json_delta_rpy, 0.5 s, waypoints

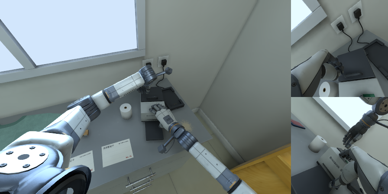R 457 129 80, 39 45 -80, 41 69 59, 91, tips 15 -7 124, 21 99 126, 4 100 125, -13 102 122, -28 101 104. L 554 227 152, 4 -9 -100, -72 -69 3, 0, tips 14 -42 124, 21 -51 126, 4 -50 125, -13 -51 121, -27 -53 110. Camera 111 33 641, 61 28 -74, 42 -91 0

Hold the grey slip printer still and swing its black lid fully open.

{"right": {"position": {"x": -2.8, "y": -1.6, "z": -2.9}, "rotation": {"roll": -1.4, "pitch": 0.7, "yaw": 0.3}, "grip": 0.80, "thumb": {"thumb_x": -0.1, "thumb_y": 0.0, "thumb_z": 0.0}, "index": {"index_x": 1.2, "index_y": -11.3, "index_z": 1.6}, "middle": {"middle_x": 0.0, "middle_y": 0.9, "middle_z": 0.0}, "ring": {"ring_x": 0.0, "ring_y": -0.2, "ring_z": 0.0}, "little": {"little_x": 0.0, "little_y": 0.0, "little_z": 0.2}}, "left": {"position": {"x": 0.1, "y": 0.0, "z": -0.1}, "rotation": {"roll": -0.5, "pitch": 0.7, "yaw": -0.1}, "thumb": {"thumb_x": 0.2, "thumb_y": -0.6, "thumb_z": -1.2}, "index": {"index_x": -0.2, "index_y": 2.4, "index_z": -0.8}, "middle": {"middle_x": -0.9, "middle_y": 0.1, "middle_z": -0.5}, "ring": {"ring_x": 0.0, "ring_y": -0.1, "ring_z": 0.0}, "little": {"little_x": 0.0, "little_y": -0.1, "little_z": 0.0}}}
